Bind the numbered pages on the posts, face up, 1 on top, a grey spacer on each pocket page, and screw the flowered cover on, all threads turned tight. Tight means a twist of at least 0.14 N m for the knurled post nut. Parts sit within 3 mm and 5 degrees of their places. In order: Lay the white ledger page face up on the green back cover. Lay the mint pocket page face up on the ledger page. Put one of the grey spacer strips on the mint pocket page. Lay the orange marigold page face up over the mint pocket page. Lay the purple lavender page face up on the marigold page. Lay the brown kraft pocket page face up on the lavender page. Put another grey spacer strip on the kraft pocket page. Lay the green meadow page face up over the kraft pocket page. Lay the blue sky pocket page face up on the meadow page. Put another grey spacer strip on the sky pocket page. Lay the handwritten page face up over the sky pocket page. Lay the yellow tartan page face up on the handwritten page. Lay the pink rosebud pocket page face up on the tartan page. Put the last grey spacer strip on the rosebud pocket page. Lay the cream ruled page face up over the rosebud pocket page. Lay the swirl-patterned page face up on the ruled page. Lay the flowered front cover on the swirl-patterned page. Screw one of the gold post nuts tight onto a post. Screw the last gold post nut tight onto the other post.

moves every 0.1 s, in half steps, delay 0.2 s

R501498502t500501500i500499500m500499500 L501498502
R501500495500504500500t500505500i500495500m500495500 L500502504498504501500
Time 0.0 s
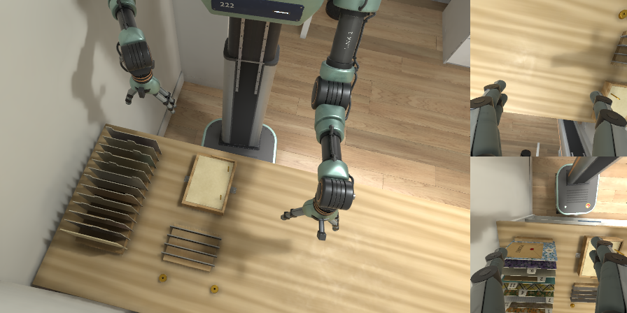C565 R444750413500600500599500487126t500425646i512574647m488574647e422690489 L568750317500600500401500513126t500575645i512426647m488426647e578704395

R502502483500510500500t500506500i500495500m500495500 L497506511496510505500
R501504462500518500500t500511500i500489500m500489500 L493516520493518508500
R500508444501528502500t500510500i500489500m500489500 L492524530493526511500
R501510435501534502500t500509500i500489500m500489500 L490528534491532512500
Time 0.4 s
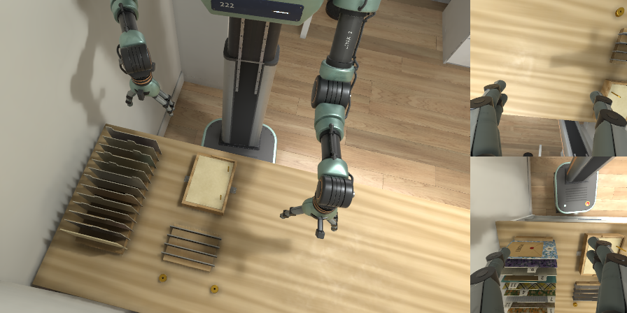C565 R444751410500600500598500482120t500431646i512568647m488568647e424693488 L567752318498600498402498518126t500575645i512426647m488426647e578705397

R504510431501536502500t500506499i500490499m500490499 L490530534489534513500
R504508442501530502500t500505499i500489499m500489499 L491524528490528510500
R502506460500522500500t500506500i500489500m500489500 L493516520493520508500
R499502478498512501500t500507500i500488500m500488500 L496508514494512506500
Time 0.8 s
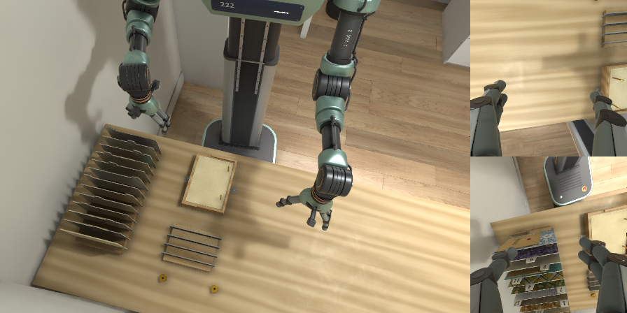C565 R444753397500600501592501462097t500441646i512555647m488555647e439706475 L564757324489599493408493538126t500575645i512426647m488426647e581710406

Rt500508500i500487500m500487500 L498504508
R501498502t500509500i500488500m500488500
R502498503500500500500t500509500i500488500m500488500
Rt500509500i500488500m500488500
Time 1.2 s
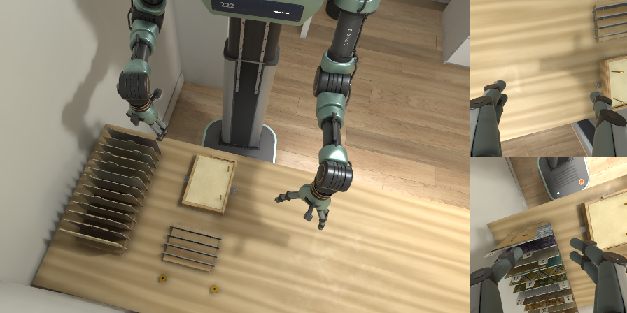C565 R444754391500600501588501452071t500451645i512539646m488539646e443709469 L563760327485598490412491547126t500575645i512426647m488426647e582711411

Rt500509500i500488500m500488500
Rt500512500i500488500m500488500
Rt500512500i500488500m500488500
Rt500512500i500489500m500489500 L502496503
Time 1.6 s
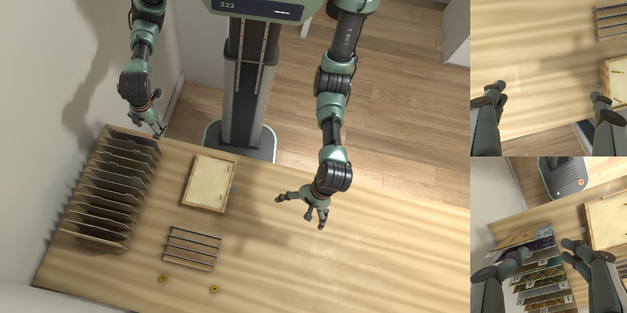C565 R445754391500600501588501452046t500462646i512525647m488525647e443710469 L563760327485598491412491547126t500575645i512426647m488426647e582711411

R500498504t500512500i500495500m500495500
Rt500512500i500496500m500496500
Rt500509500i500499500m500499500
Rt500505498i500493498m500493498
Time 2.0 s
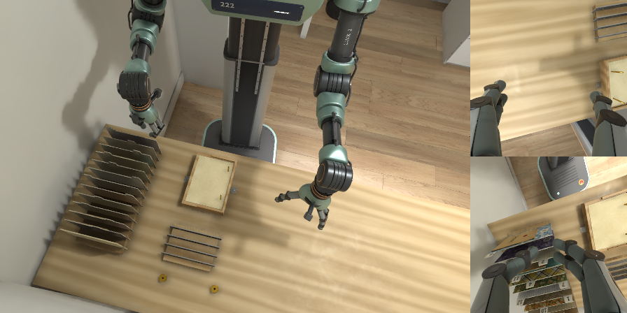C565 R444754392500600501588501452020t500477646i512514647m488514647e443709469 L563760327485598491412491547126t500575645i512426647m488426647e582711411

Rt500504500i500499500m500499500
Rt500506498i500496498m500496498 B500499498
R501498502t500502501i500502501m500502501 B498497488
Rt500503499i500498499m500498499 B494492470
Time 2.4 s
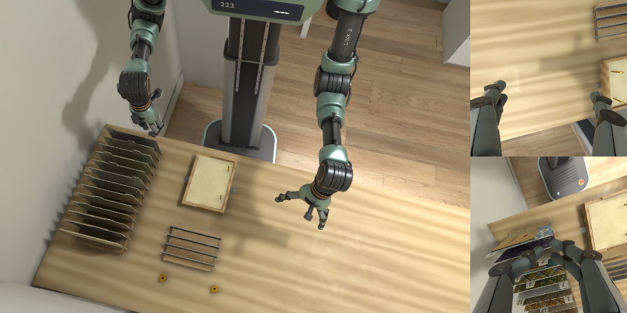C565 R444754392500600501588501452009t500485645i512511646m488511646e443709469 L563760327485598491412491547126t500575645i512426647m488426647e582711411

Rt500507497i500494498m500494498 L498496504500502500500 B491487454
Rt500500501i500502501m500502501 B489485446
Rt500497502 B490486449
Rt500496502 L498498504 B492489459
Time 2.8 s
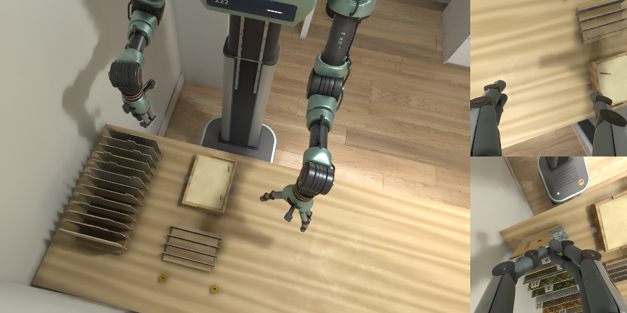C565 R436754403499600502583501444000t500491643i512507645m488507645e442709478 L547760327483598493418490556126t500575645i512426647m488426647e576711409

B496494479
hold
hold
hold
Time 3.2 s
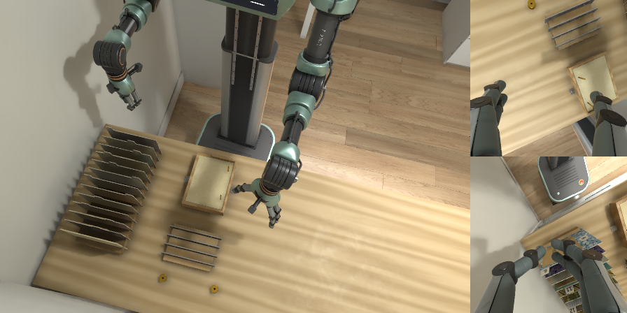C565 R425754417500600501577500436008t500487645i512512647m488512647e440709492 L529759330483598494423491564126t500575645i512426647m488426647e565711408

hold
hold
hold
hold
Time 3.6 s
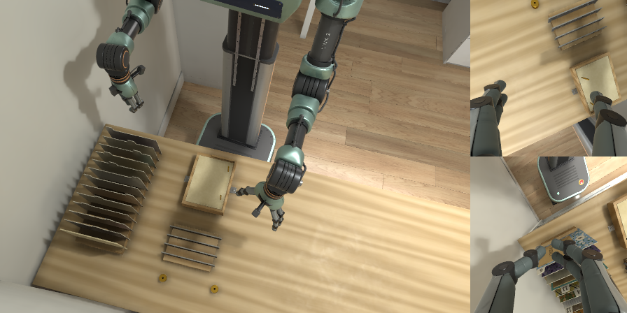C565 R427754415500600502577501436008t500487645i512512647m488512647e440710491 L531760328483598494423490564126t500575645i512426647m488426647e566711407

hold
hold
hold
R498502485500508500500 L501504509498506504500
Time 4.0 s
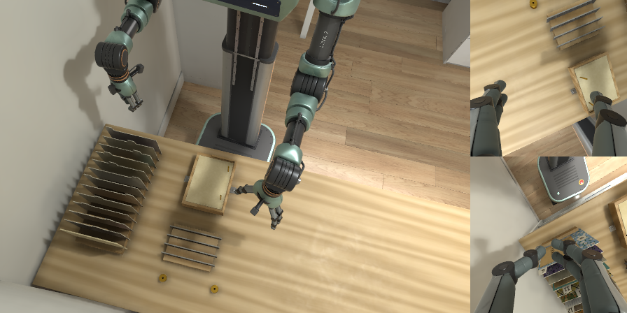C565 R426754415500600501577501436008t500487645i512512647m488512647e440709492 L530760329483598494423491564126t500575645i512426647m488426647e565711408

R493506465500520500500 L497510518497514506500
R487510438501532502500 L495522528494526510500
R485512414501542502500 L495532535493534516500
R483516399501550502500 L496540541490540519500
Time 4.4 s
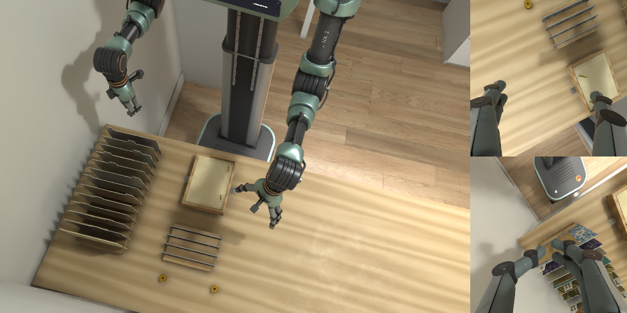C565 R426755412500600501573501431008t500487645i512512647m488512647e441711487 L530761330480598494427490567126t500575645i512426647m488426647e567712409

R483516394501554502500 L495540542489544520500
R482516397501554502500 L491538544489544520500
R480516394501554502500 L491540549489546520500
R479518396499554503500 L492540546489544520500
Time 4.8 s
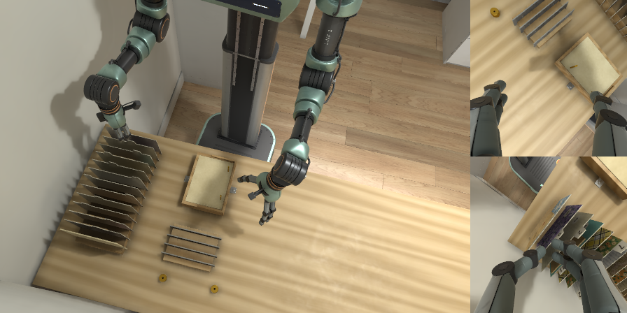C565 R422759389500600503540503408008t500487645i512512647m488512647e445714465 L528769339465594495454487588126t500575645i512426647m488426647e572714417

R479518396499554503500 L491540544490544522500
R481516400501552502500 L491540544490546522500
R484514408500548500500 L493540543489544520500
R486512427498538501500 L493538543490542519500
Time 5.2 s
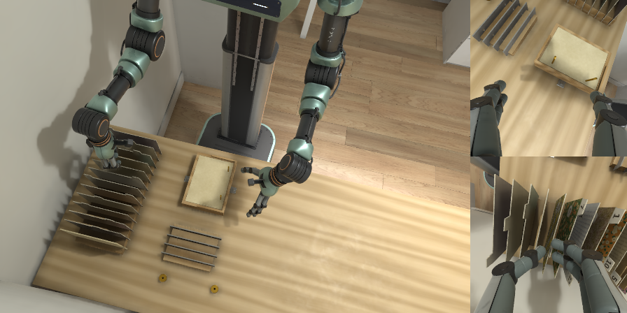C565 R417763366500600504502504400008t500487645i512512647m488512647e444709441 L525778349451587502486490599126t500575645i512426647m488426647e578714423

R492508454498524501500 L492532537491538517500
R497502479498512501500 L492524530492530514500
L496516521494520510500
L498506513496510505500
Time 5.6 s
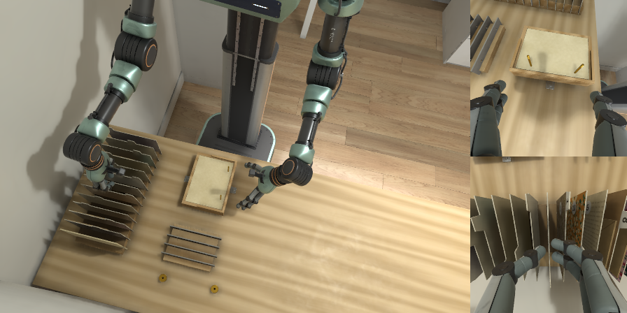C565 R415765352501600505479505402008t500487645i512512647m488512647e441700425 L524785356442581511514496599126t500575645i512426647m488426647e579714423

R500498504500500500500 L500500504498504501500
hold
hold
R499508503
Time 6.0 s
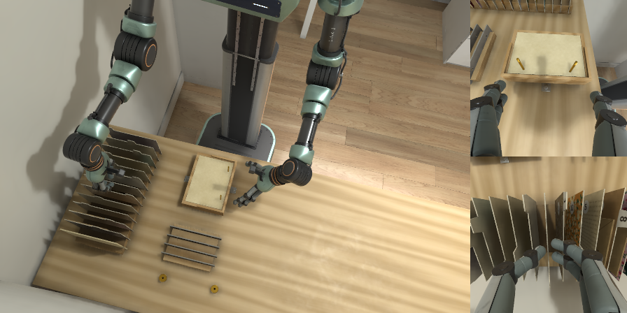C565 R415765352501600504477504403008t500487645i512512647m488512647e441699424 L523788359440579514523500597126t500575645i512426647m488426647e579714423

R499520505
R500528507
R501532509i500499500m500499500
R501528509t500504499i500497499m500497499
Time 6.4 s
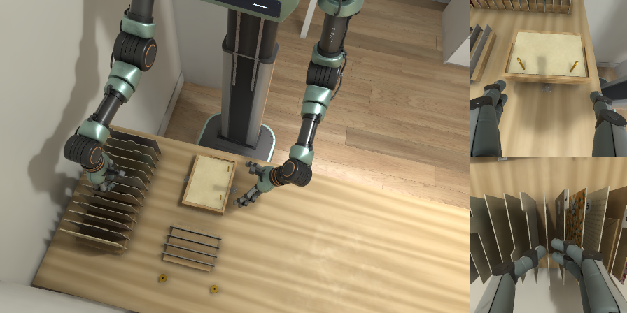C565 R415768352501600505477505403008t500487645i512512647m488512647e441699424 L523788359440579514523500597126t500575645i512426647m488426647e579714423

R501520509t500503500i500496500m500496500
R501508506t500504500i500495500m500495500
Rt500504500i500496500m500496500
Rt500504500i500496500m500496500
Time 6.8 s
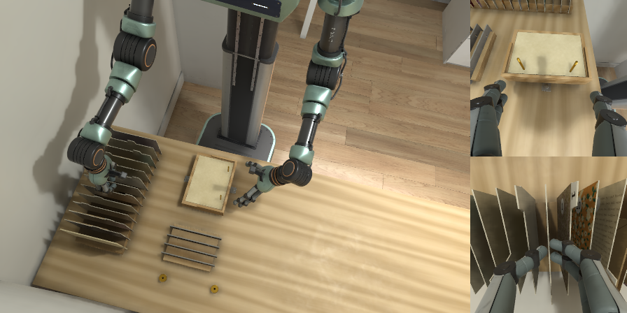C565 R415773353501600504477504403002t500490645i512509646m488509646e441699424 L523788359440579514523500597126t500575645i512426647m488426647e579714423

Rt500505498i500496498m500496498
Rt500513493i500489495m500489495
Rt500521487i500483491m500483491
Rt500521487i500483491m500483491
R501494502t500521488i500482491m500482491
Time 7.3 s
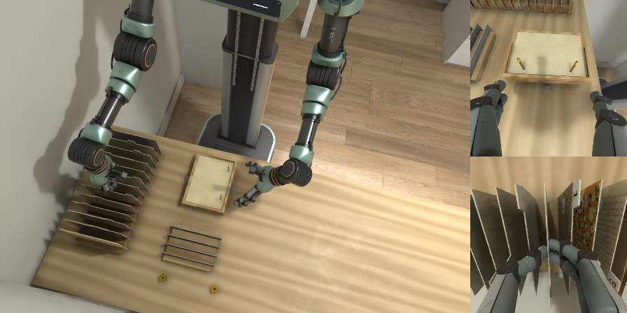C565 R415774353501600504477505403000t500493645i512506646m488506646e441699424 L523788359440579514523500597126t500575645i512426647m488426647e579714423

R501480502
R504462500499500498500
R525446495497502488500
R549440485494502473500
R573446478490502459500
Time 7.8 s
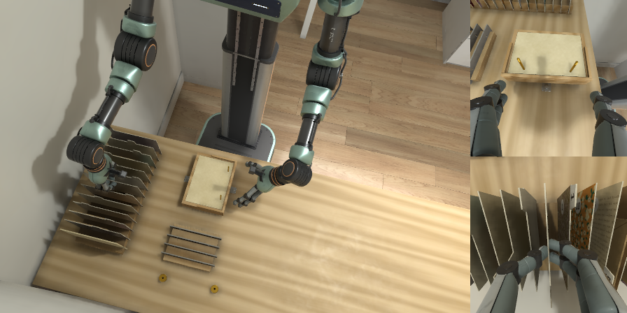C565 R415770353501600504477504403000t500493644i512506646m488506646e441700425 L523788359440579514523500597126t500575645i512426647m488426647e579714423

R591456473490502450500
R597462472489504446500
R598464473489504446500
R597468476492508447500
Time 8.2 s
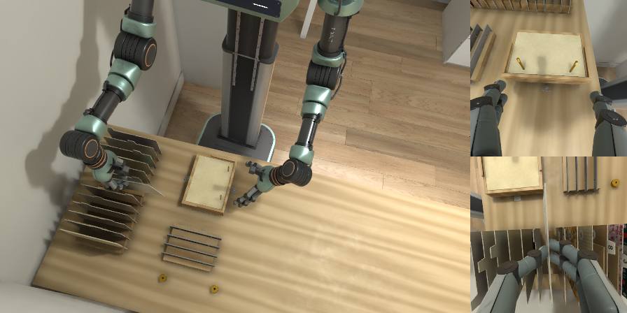C565 R430759349527596498477505403000t500493644i512506646m488506646e441699425 L523788359440579514523500597126t500575645i512426647m488426647e579714423

R596474482498512448500
R583488496509520451500
R567502512520528458500
R546516527531532466500
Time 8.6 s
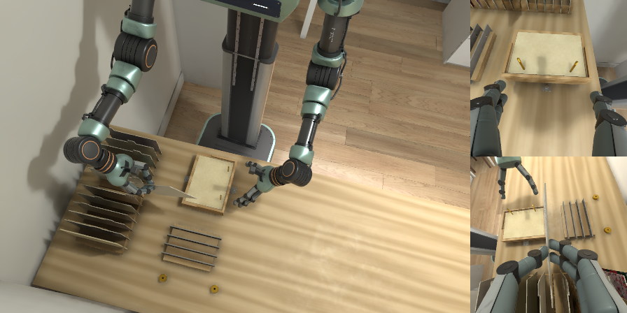C565 R451753343561579492474510404000t500493644i512506646m488506646e442699423 L523788359440579514523500597126t500575645i512426647m488426647e579714423

R532524535538534473500
R522528538541534479500
R520528539542532480500
R520528539542532480500
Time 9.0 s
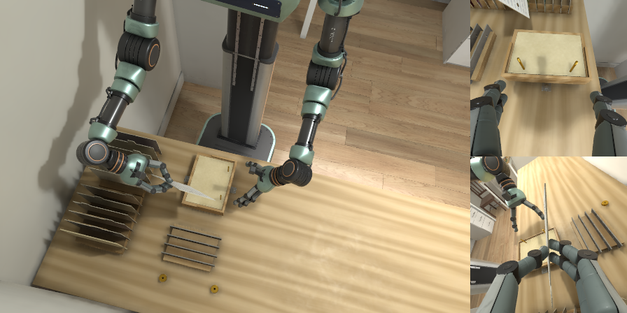C565 R463755347577563490459538417000t500493644i512506646m488506646e443701426 L523788359440579514523500597126t500575645i512426647m488426647e579714423

R520530539542532480500
R520530539542532480500
R520530539540532481500
R521534541542532480500
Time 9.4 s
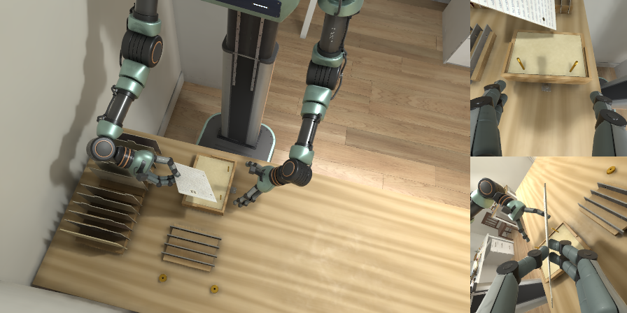C565 R467762355583554489450566445000t500493644i512506646m488506646e444705433 L523788359440579514523500597126t500575645i512426647m488426647e579714423

R520538539541532479500
R522542538539532480500
R520542535537530483500
R516534528530524487500
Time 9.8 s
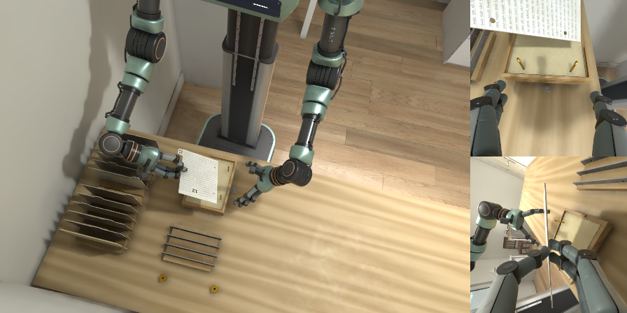C565 R471768362587547486451584476000t500493644i512506646m488506646e445708440 L523788359440579514523500597126t500575645i512426647m488426647e579714423

R511522519520516491500
R504510511510508494500
R501502506
hold
